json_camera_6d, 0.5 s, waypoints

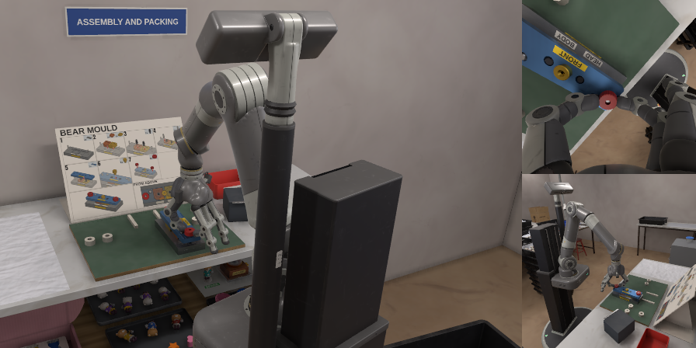R -200 168 1522, -6 92 38, 88 23 -41, 24, tips 0 -27 158, 30 98 175, 0 21 160, -30 99 175. Base. Camera 812, 6 -92 -38
{"arm": {"position": [-0.200, 0.168, 1.522], "rotation": [0.470, -0.306, 0.828, 0.881, 0.229, -0.415], "gripper": 0.024, "thumb": [0.000, -0.027, 0.158], "index": [0.030, 0.098, 0.175], "middle": [0.000, 0.021, 0.160], "ring": [-0.030, 0.099, 0.175]}, "base": [0.000, 0.000, 0.000]}

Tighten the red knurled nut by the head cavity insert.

{"arm": {"position": [-0.200, 0.168, 1.522], "rotation": [0.436, -0.316, 0.843, 0.898, 0.215, -0.384], "gripper": 0.031, "thumb": [0.000, -0.030, 0.158], "index": [0.030, 0.099, 0.175], "middle": [0.000, 0.025, 0.160], "ring": [-0.030, 0.100, 0.175]}, "base": [0.000, 0.000, 0.000]}
